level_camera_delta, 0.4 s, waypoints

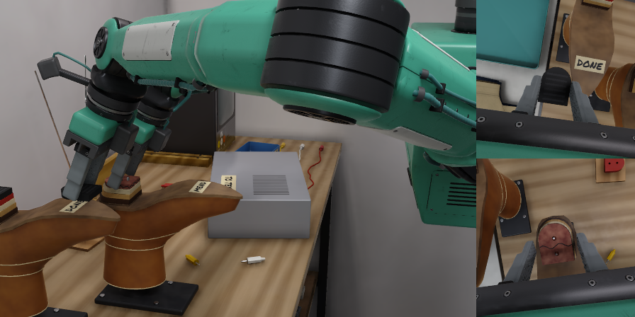R -202 353 995, -42 90 11, 24 -1 97, 57. L -221 295 792, -40 91 10, 23 0 97, 40. Base. Camera 1391, 0 31 95, 100 0 0

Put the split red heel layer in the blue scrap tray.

R500500500500500500486 L500500500500500500490 B500500500
